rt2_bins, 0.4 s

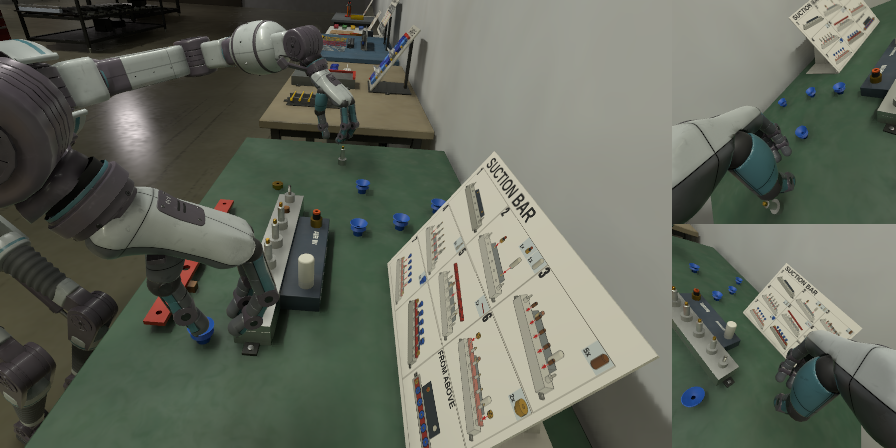R 868 -207 184, 0 0 -100, 81 59 0, 18, tips 21 39 153, 34 77 154, 9 77 154. L 743 541 128, 1 -1 -100, -98 17 -1, 27, tips 22 -34 153, 34 -82 154, 9 -82 154. Base. Camera 1069 -444 497, -25 80 -54, 94 33 5

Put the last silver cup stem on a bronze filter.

0 128 128 128 128 128 128 216 128 128 128 128 128 128 128 128 128 126 183 110 129 129 140 195 128 128 128 128 128 128 128 128 128 128 128 128
